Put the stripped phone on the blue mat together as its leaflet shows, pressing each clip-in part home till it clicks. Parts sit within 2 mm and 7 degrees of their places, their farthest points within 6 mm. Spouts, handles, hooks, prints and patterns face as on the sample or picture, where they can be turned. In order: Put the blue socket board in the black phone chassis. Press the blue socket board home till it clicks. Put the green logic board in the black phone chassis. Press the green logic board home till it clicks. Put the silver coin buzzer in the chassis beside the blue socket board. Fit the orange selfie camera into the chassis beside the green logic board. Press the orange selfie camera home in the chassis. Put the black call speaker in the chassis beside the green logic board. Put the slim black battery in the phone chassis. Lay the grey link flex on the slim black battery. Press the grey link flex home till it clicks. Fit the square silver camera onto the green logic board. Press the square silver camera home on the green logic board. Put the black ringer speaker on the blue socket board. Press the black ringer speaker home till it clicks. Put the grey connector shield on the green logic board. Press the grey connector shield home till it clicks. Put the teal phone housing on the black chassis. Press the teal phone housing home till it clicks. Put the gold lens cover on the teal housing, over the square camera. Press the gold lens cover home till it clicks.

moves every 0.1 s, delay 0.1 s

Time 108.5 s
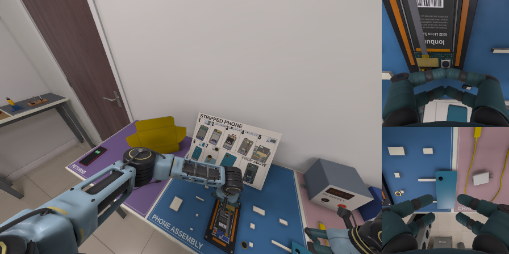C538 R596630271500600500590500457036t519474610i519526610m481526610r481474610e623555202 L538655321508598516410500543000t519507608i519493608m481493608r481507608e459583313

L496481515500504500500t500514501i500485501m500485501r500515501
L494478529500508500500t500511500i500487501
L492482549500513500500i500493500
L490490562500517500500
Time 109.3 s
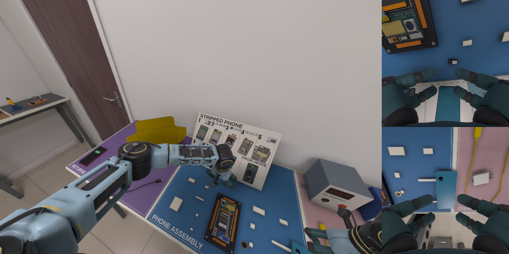C538 R596630271500600500590500457036t519474610i519526610m481526610r481474610e623555201 L535650344510599513421500561028t519522609i519478609m481478609r481522609e458580315

L498512506
hold
hold
hold
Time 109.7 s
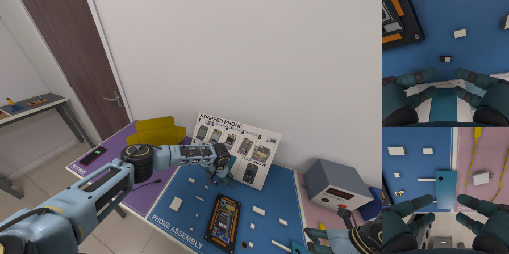C538 R596630271500600500590500457036t519474610i519526610m481526610r481474610e623555201 L535654347511598514422500563026t519521609i519479609m481479609r481521609e458581314

hold
L498500499
L499501499e502497500
L499507500
L500513501
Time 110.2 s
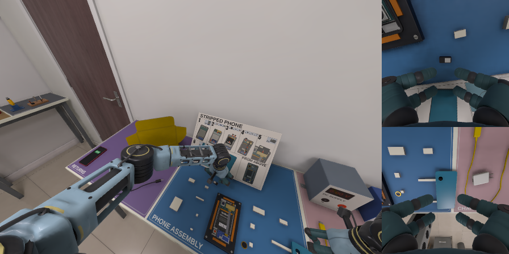C538 R596630271500600500590500457036t519474610i519526610m481526610r481474610e623555201 L535655347511598514422500563026t519521609i519479609m481479609r481521609e459581314

L500519501
L499520500
L499518500
L499514499
